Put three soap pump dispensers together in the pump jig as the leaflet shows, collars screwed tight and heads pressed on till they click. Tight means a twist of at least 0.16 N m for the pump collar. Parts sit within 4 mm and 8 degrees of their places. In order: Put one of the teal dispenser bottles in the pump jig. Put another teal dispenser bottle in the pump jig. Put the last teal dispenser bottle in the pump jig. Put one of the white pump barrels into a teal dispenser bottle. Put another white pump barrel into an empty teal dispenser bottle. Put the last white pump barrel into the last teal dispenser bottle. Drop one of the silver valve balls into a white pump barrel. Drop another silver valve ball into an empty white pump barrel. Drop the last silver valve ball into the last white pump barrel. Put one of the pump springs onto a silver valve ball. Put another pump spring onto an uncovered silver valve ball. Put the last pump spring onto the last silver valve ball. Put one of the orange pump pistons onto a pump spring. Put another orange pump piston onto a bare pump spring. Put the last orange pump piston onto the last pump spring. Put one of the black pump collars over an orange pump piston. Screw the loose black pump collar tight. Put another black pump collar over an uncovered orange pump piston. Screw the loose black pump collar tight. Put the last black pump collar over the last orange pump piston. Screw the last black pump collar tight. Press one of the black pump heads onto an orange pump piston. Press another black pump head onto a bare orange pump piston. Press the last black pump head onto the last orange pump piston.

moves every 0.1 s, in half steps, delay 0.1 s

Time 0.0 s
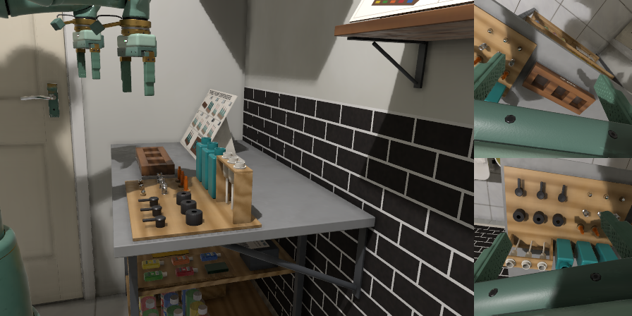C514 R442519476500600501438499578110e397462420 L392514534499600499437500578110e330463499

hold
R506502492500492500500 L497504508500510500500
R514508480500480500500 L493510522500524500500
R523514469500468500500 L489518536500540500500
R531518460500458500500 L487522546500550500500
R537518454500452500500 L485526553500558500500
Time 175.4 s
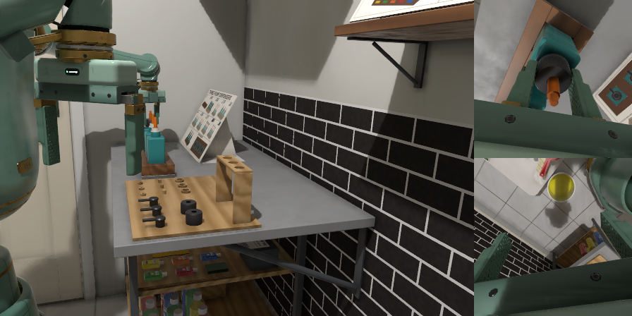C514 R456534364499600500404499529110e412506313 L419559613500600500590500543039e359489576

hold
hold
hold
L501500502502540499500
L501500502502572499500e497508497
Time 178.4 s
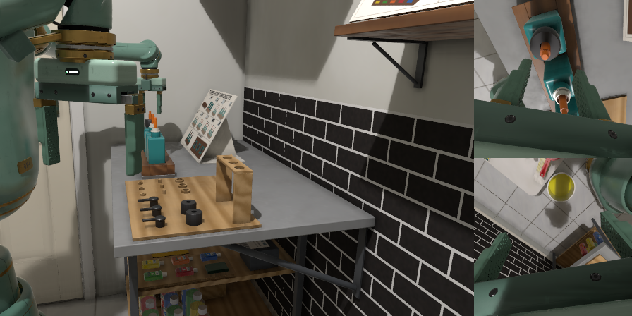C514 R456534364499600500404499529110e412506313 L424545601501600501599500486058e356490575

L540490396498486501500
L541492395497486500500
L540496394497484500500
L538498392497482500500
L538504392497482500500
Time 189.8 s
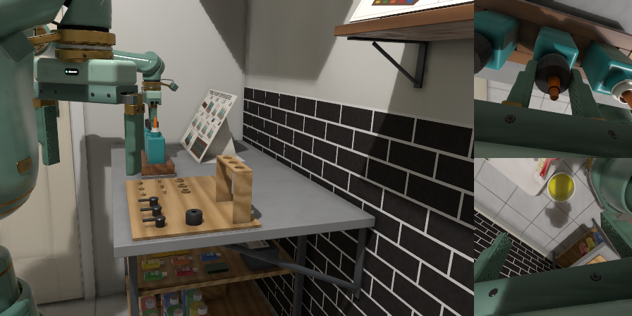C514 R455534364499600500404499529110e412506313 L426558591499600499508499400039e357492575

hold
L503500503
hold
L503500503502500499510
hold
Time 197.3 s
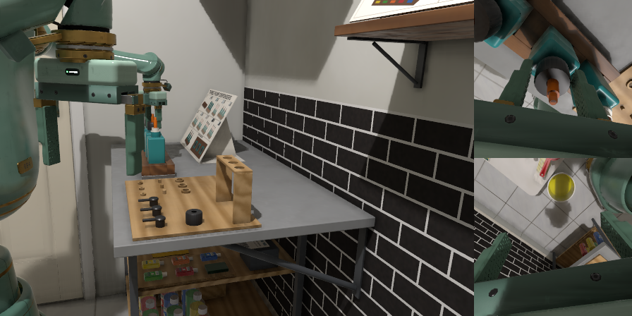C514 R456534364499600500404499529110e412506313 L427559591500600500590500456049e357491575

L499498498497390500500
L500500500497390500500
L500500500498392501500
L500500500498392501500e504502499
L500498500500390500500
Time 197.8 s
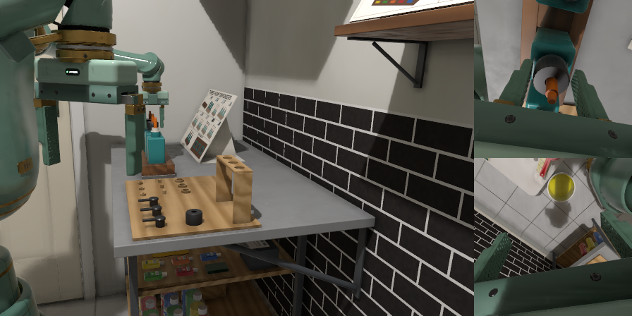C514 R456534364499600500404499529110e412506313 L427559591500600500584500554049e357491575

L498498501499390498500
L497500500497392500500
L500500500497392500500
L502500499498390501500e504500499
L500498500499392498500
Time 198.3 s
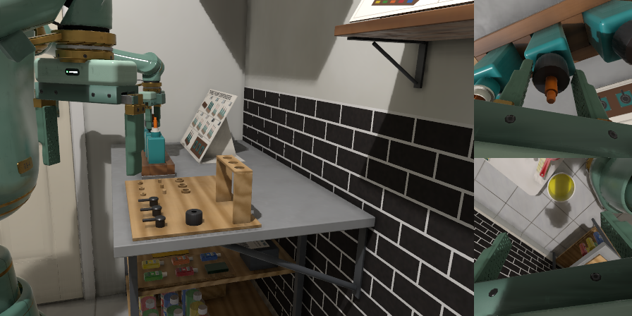C514 R456534364499600500404499529110e412506313 L427559591500600500508500600049e357490576

L500498500499392498500
L497500500497392500500
L500500500497390500500
L500498500498398501500e502500499
L499498498500438500500
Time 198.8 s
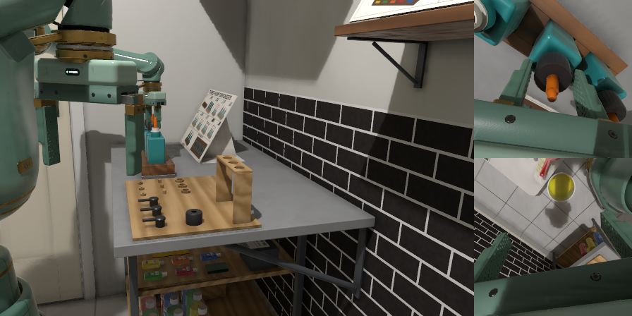C514 R456534364499600500404499529110e412506313 L427559591500600500417500556049e357489576

L499498498500478500500
L500500500
L500500500500500500460
L500500500500502500460
L500498500500502500460
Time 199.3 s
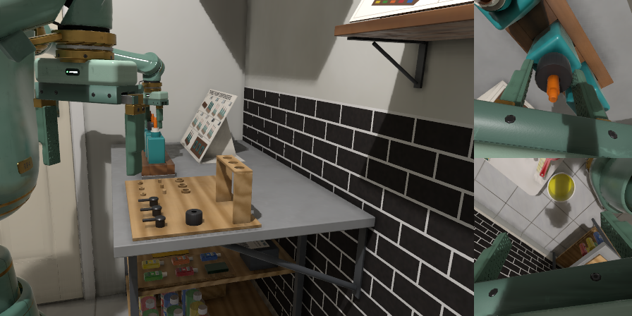C514 R456534364499600500404499529110e412506313 L427559591500600500415500553039e357489576

L500498500500500500490
L500498500500506500490
L500498500502542499490
L500500500502582499500
L500500500502600499500
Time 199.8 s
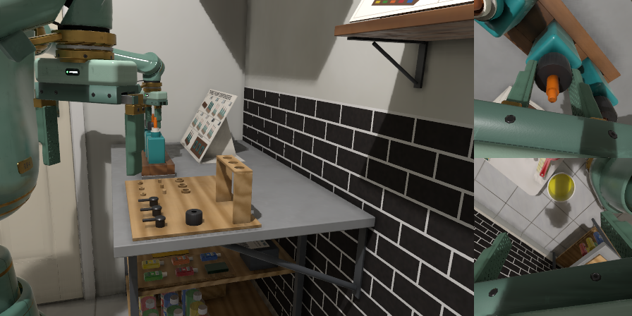C514 R456534364499600500404499529110e412506313 L427559591500600500435500576039e357489576

L498500501503602500500e497508497
L498500501503604500500
L498500501503602500500
L498500501504602499500
L500500503504602499500
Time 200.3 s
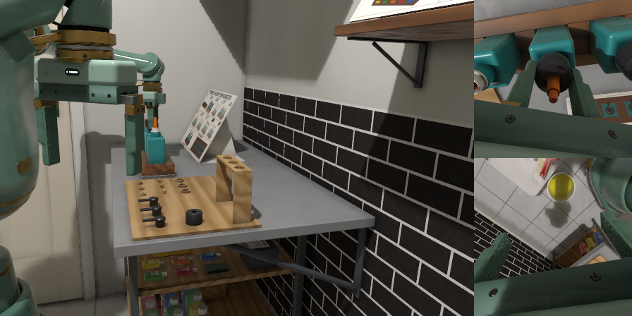C514 R456534364499600500404499529110e412506313 L427559591500600498534501594039e357490576

L500500503504604499500e499504498
L501500504504604499500
L501500504506604498500
L501500504506604498500e495508497
L501500504506602498500
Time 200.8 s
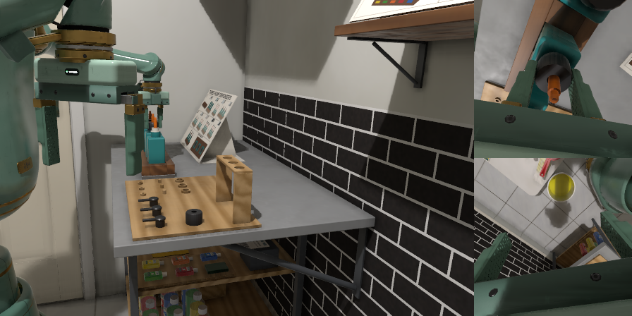C514 R456534364499600500404499529110e412506313 L426559591499600499597502525039e358490576

L501500504505602496500
L501500504505604496500
L503500503503604497500e496508498
L503500503503604497500
L501500502503596497500
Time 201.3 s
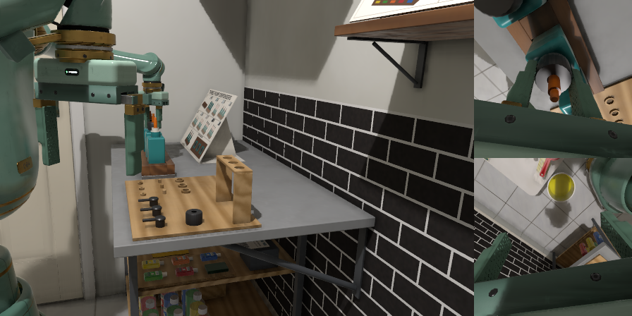C514 R455534364499600500404499529110e412506313 L426559591499600500582501443039e357491575

L501502502503560497500
L501500502502522499500
L501500502
hold
L501500502500506497500
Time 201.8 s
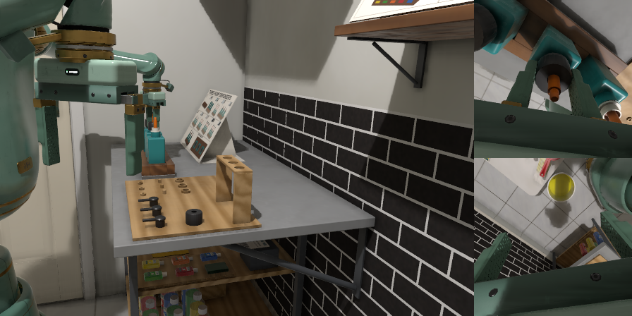C514 R456534364499600500404499529110e412506313 L427559591499600500564500423039e357491575

L501500502500542497500
L501500502502572499500
L500500500502554499500e499510498
L500500500502520499500
hold
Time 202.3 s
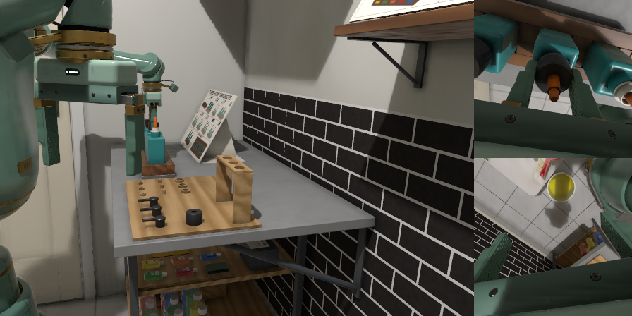C514 R456534364499600500404499529110e412506313 L427559591500600500531500405039e357492575

hold
L501500502502518499500
L501500502502532499500
L501500502502524499500
hold
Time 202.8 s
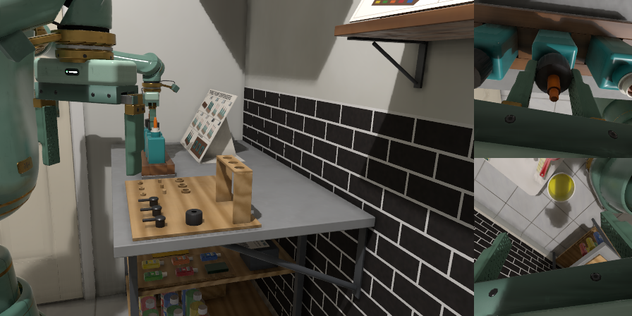C514 R456534364499600500404499529110e412506313 L427559591500600499515500401039e357492575

hold
L500500500502516499500
L500500500502532499500
L501500502502524499500
hold
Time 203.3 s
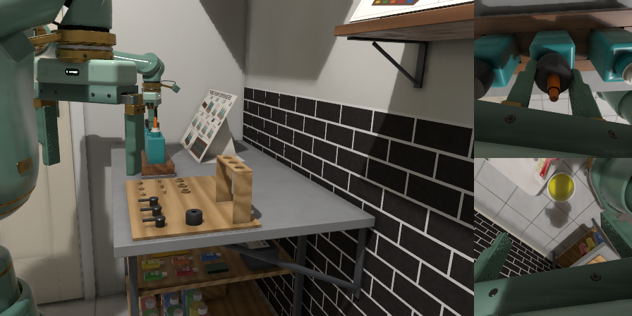C514 R456534364499600500404499529110e412506313 L427559591500600499501499400039e357492575

hold
L498500501502500499510
hold
hold
hold
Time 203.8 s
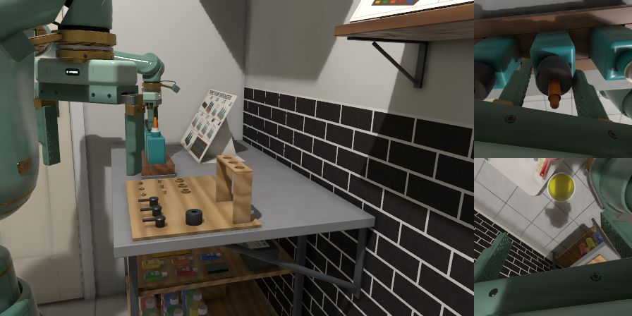C514 R456534364499600500404499529110e412506313 L427559591500600500500500400049e357492575

L500498500500492500500
L500498500500454500500
L500500500500412500500
L500500500499392498500e500500500
L500498500499388498500
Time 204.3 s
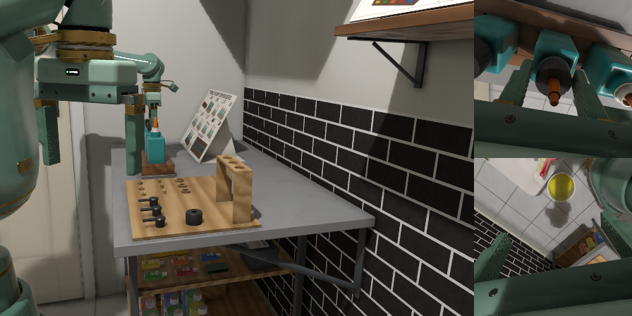C514 R456534364499600500404499529110e412506313 L427559591500600500560500420049e357492575

L500498500497388500500
L499500498497388500500
L500500500498388501500e502500499
L500498500498388501500
L500498500500388500500
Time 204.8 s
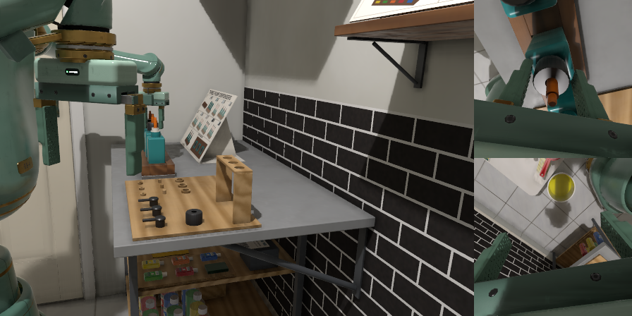C514 R456534364499600500404499529110e412506313 L427559591500600500599500512049e357491575

L499500498500396500500
L500500500500434500500
hold
hold
L499498498499500498460
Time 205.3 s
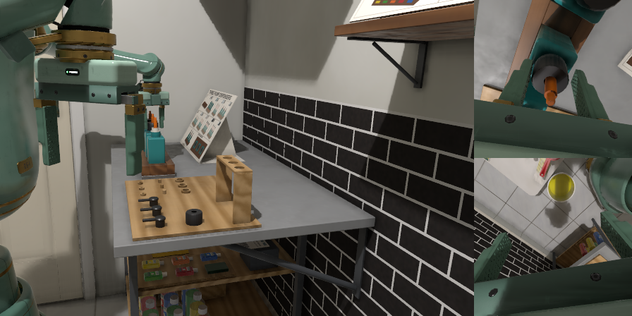C514 R456534364499600500404499529110e412506313 L427559591500600501587500550049e357490576

L499498498499500498460
L500500500500500500460
L500500500500500500490
L500500500500504500490
L500500500500518500490
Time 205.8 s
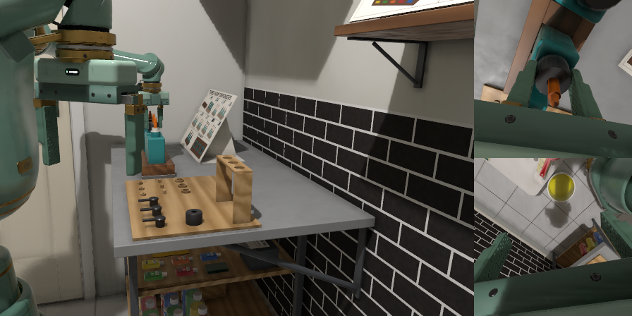C514 R456534364499600500404499529110e412506313 L427559591500600500588500548039e357490575

L498500501500530500500
L498500501500522500500e499508498
hold
L500500500501502502500
hold
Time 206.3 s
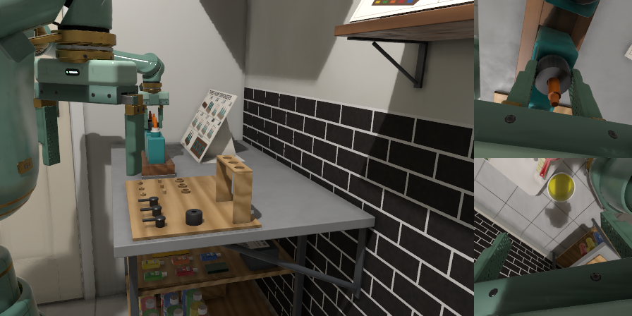C514 R456534364499600500404499529110e412506313 L427559591500600500593500536039e357491575

hold
hold
L500500500502540499500
L500500500502572499500
L498500501502552499500
L498500501502520499500
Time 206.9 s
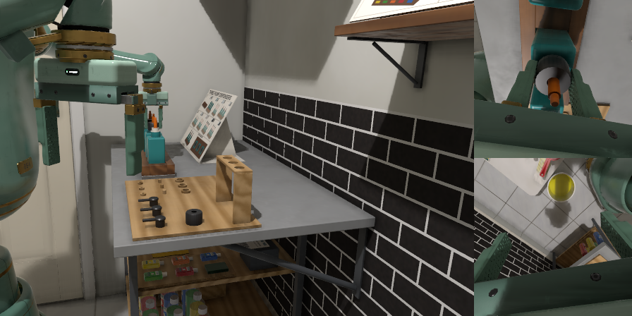C514 R456534364499600500404499529110e412506313 L427559591500600500600500503039e357491575

hold
L500498500501500502500
hold
hold
L498500501502538499500
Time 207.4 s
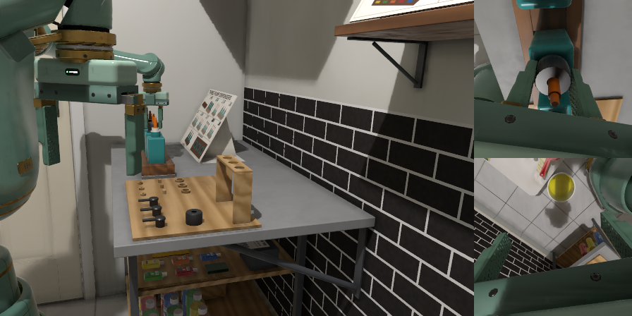C514 R456534364499600500404499529110e412506313 L427559591500600500600500501039e357491575

L498500501502570499500
L498500501503554500500
L501498502501520502500
hold
hold
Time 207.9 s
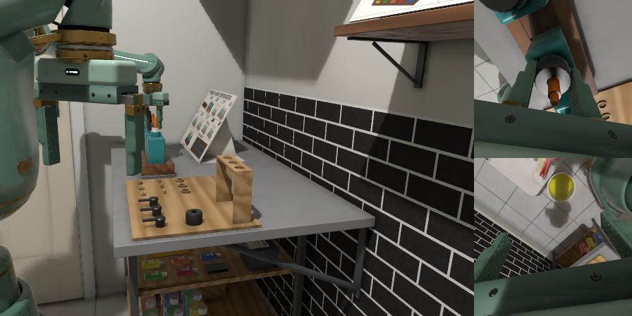C514 R456534364499600500404499529110e412506313 L427559591500600499594500467039e357490576

L497500500502538499500e495512497
L497500500502572499500
L500500500503554500500
L501500502503518500500
hold
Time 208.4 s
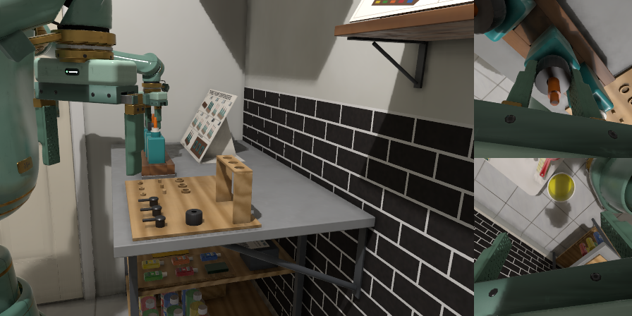C514 R456534364499600500404499529110e412506313 L427559591500600499578500438039e357492575

hold
L498500501502518499500
L498500501503530500500
L500500503503522500500
hold
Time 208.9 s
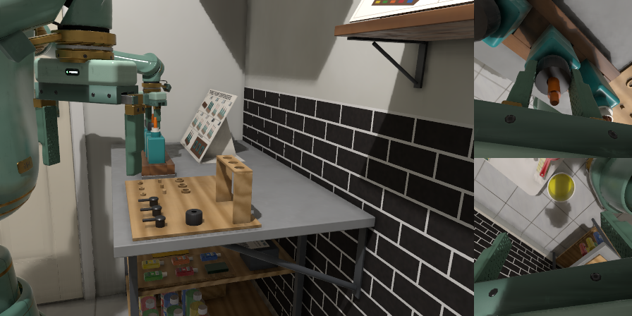C514 R456534364499600500404499529110e412506313 L427559591500600500570500429039e357492575

hold
L501500502500504500513
hold
L500500500
hold
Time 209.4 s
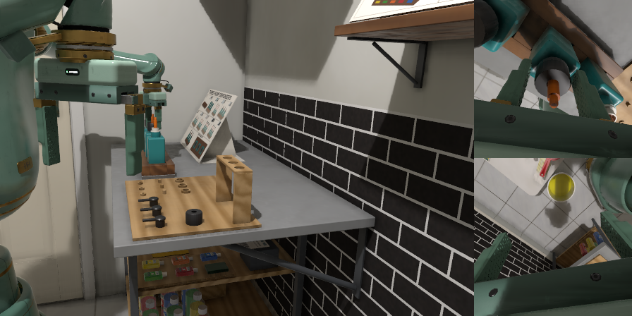C514 R456534364499600500404499529110e412506313 L427560591500600500568500427052e357492575

L499494498
L497478500
L499458498500498500500
L502430493500492500500
L505412482500484500506
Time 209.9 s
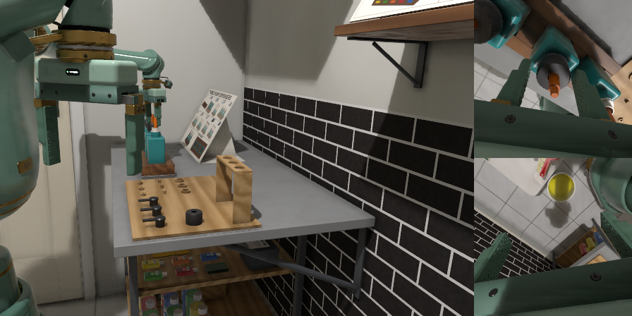C514 R456534364499600500404499529110e412506313 L427553591500600500569500428052e356491575

L517432453500478500500
L531464423498476501500
L538494403498476501500
L538508398498474501500
L538510398498470501500
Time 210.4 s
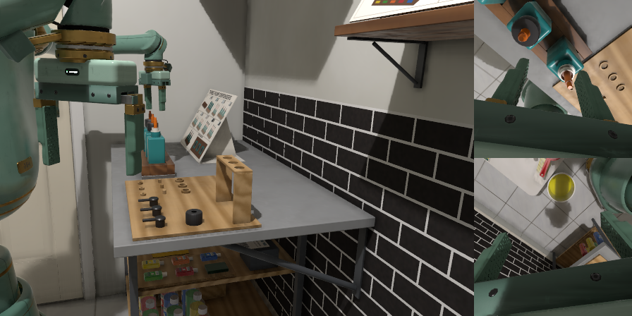C514 R456534364499600500404499529110e412506313 L435542571500600501584500446058e362487576

L540510396497468500500
L540518396499468498500
L538528398499468498500e573480495
L537534399497468500500e580476488
L538536400497466500500e589474483
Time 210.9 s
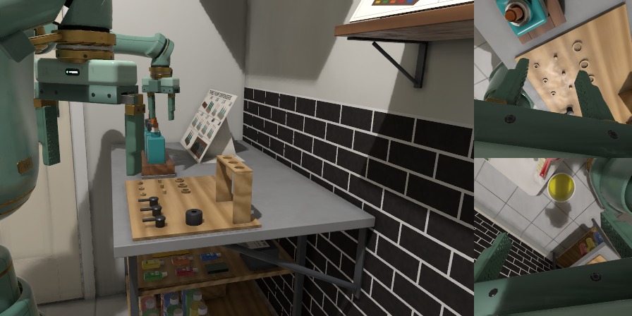C514 R456534364499600500404499529110e412506313 L444547546500600501595500470058e380482575

L538536403497466500500
L538536403499466498500
L536536402499466498500
L536536402497466500500
L538536400497466500500
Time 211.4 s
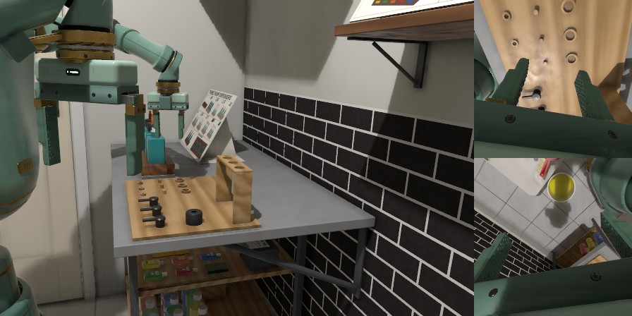C514 R456534364499600500404499529110e412506313 L455558518500600501600500505058e406479565

L538538400499468498500
L538538400499468498500
L536536402499470498500e577508424
L538536403499470498500e572514418
L539538402499472498500e565518414
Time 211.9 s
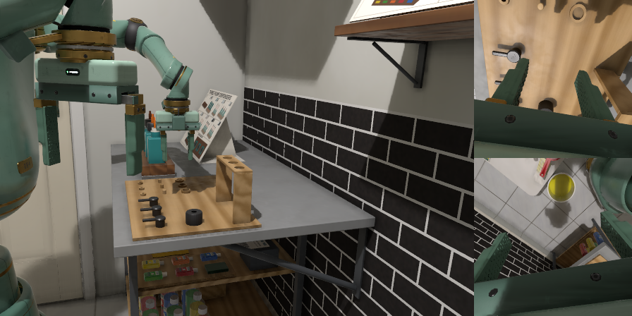C514 R456534364499600500404499529110e412506313 L464567494500600501595500531058e429481545

L539538402499474498500
L538538403499476498500
L536538405499478498500
L536540410499480498500
L527536431499488498500
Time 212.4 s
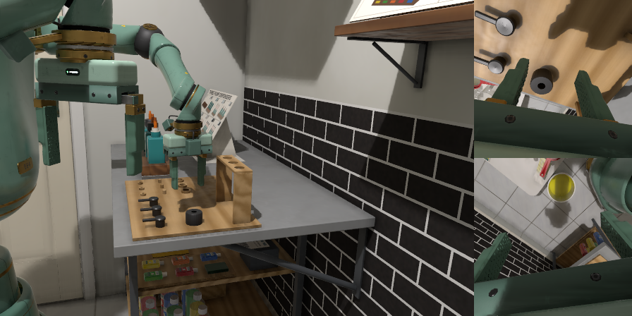C514 R456534364499600500404499529110e412506313 L475579466499600501585500553058e441490520

L519530454
L508516479
L503504495
hold
hold
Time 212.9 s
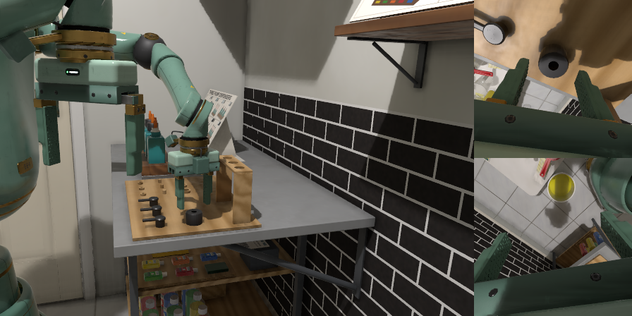C514 R456534364499600500404499529110e412506313 L477583460500600500584500555058e442494514

L501528502
L501552502
L500544500
L500522500
L498508501
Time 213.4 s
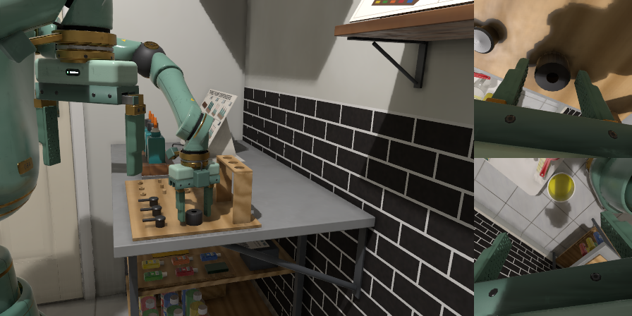C514 R456534364499600500404499529110e412506313 L478592460500600500584500555058e442500512

hold
hold
L500498500500500500460
L500498500500500500460
L500500500500500500460
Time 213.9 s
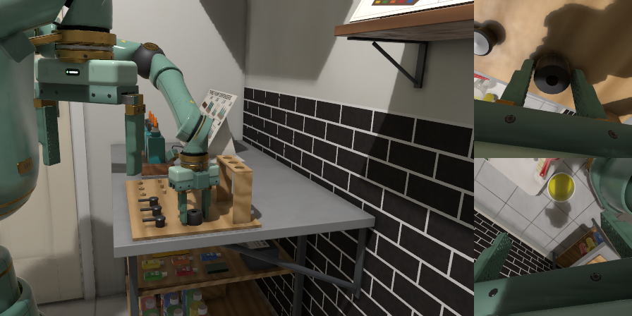C514 R456534364499600500404499529110e412506313 L477592460500600500584500555039e442500512

L500500500500500500490
L500498500500500500490
L498498501500500500490
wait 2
L499500498
hold
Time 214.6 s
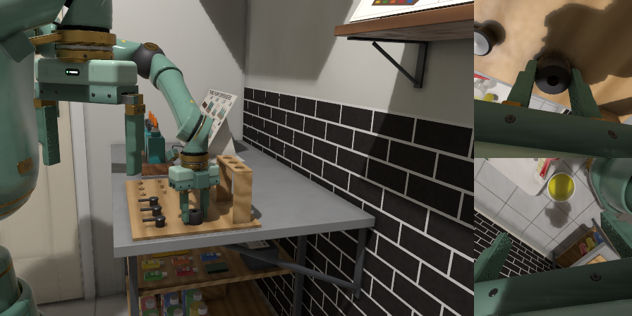C514 R456534364499600500404499529110e412506313 L477592460500600500584500555038e442500512

hold
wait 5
L497478500
L497456503500496500500e504462510
L493430517500480500500
L485418534500462500500
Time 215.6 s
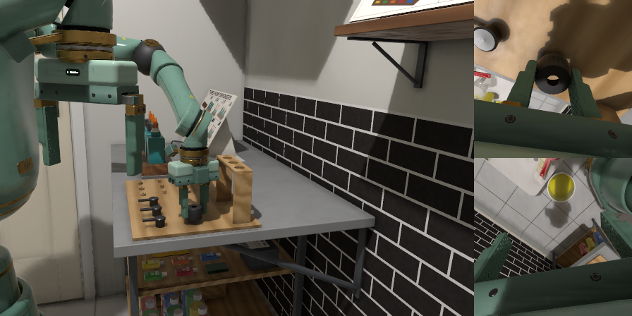C514 R456534364499600500404499529110e412506313 L477584461500600500580500560038e442493515

L475428562498448501500
L466448586500442503500
L461460595500436503500
L459464596500432503500
L459464596500428503500
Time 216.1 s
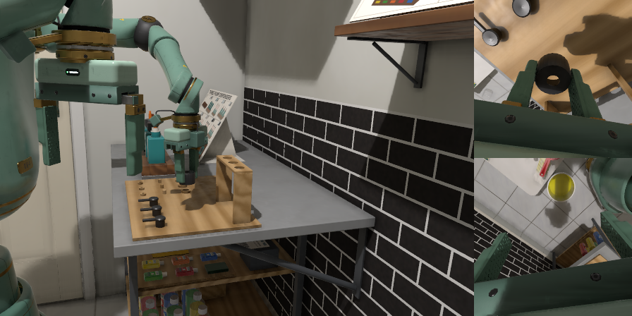C514 R456534364499600500404499529110e412506313 L468569482501600500538500593039e434478536

L459464599500424503500e439472585
L461464598500420500500e429496589
L462466600501420502500e421500585
L462464600500418503500e412506582
L459464599498418501500
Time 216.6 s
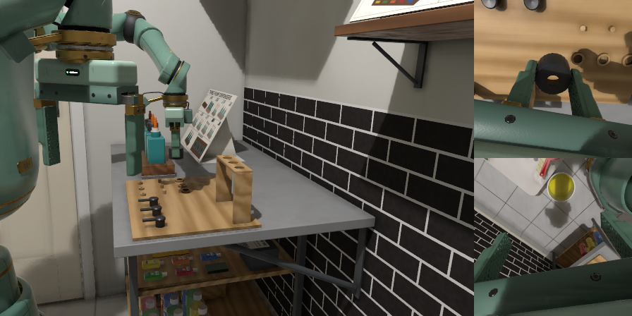C514 R456534364499600500404499530110e412506313 L458559508501600499466501594039e414475559

L459466599501418502500e404510563
L462462600501418502500e407510552
L459466599501420502500
L459466599498422501500
L462466600500426503500
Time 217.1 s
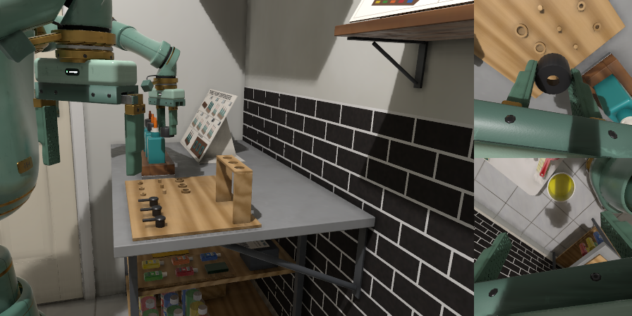C514 R456534364499600500404499529110e412507313 L447550535501600499411501546039e387478573

L461466601501428502500
L461466601501432502500
L459470599501438502500
L459476602501444502500
L459482599501452502500
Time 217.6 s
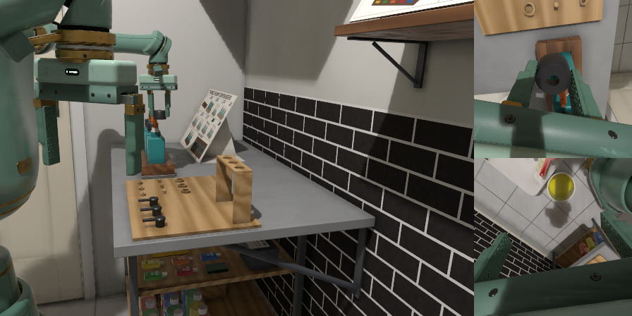C514 R456534364499600500404499529110e412506313 L438542558501600500400501494038e366487576

L468490581501470502500
L476496555
L488498529
hold
hold
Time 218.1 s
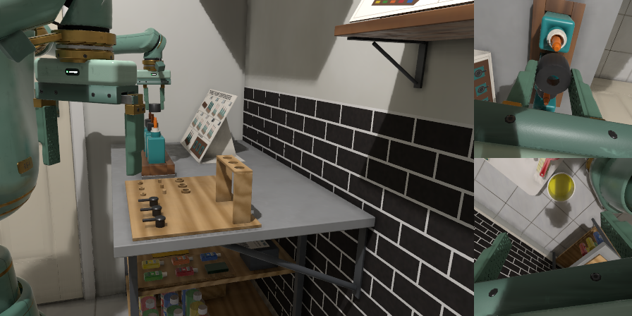C514 R456534364499600500404499529110e412506313 L432540573500600500403500476038e359490576

hold
hold
hold
L501498502
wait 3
L503512482
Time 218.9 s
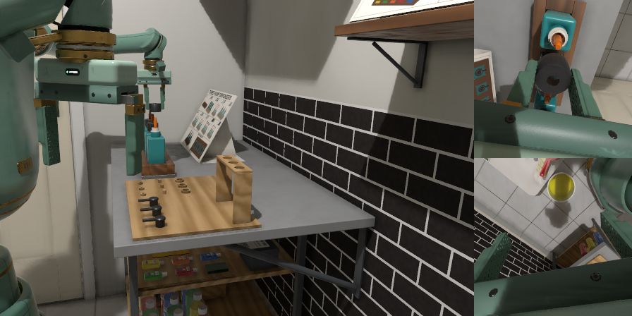C514 R456534364499600500404499529110e412506313 L432540573500600500403500476038e360490576

L506526468
L508538472
L505544485
L500544494
L499540498
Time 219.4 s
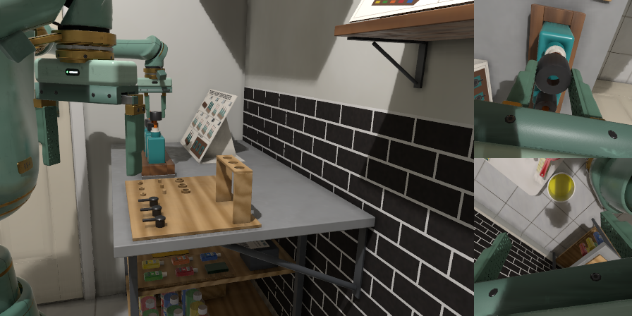C514 R456534364499600500404499529110e412506313 L434549568500600500403500476038e362489576

L500536500
L500530500
L500522500
L498516501500508500500
L498516501500544500500
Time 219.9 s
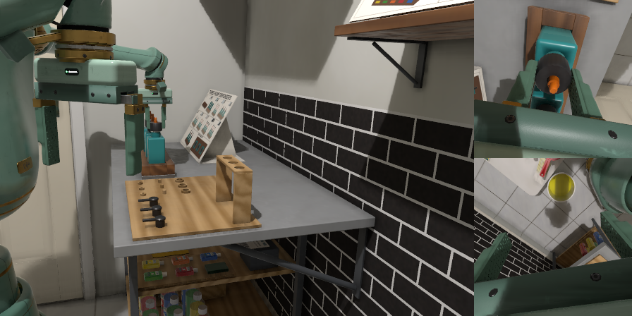C514 R455534363499600500404499529110e412506313 L434556568500600501403500477039e363489576

L500516503500584500500
L500516503500606500500
L497516503500608500500
L497516503500608500500
L497516503500610500500
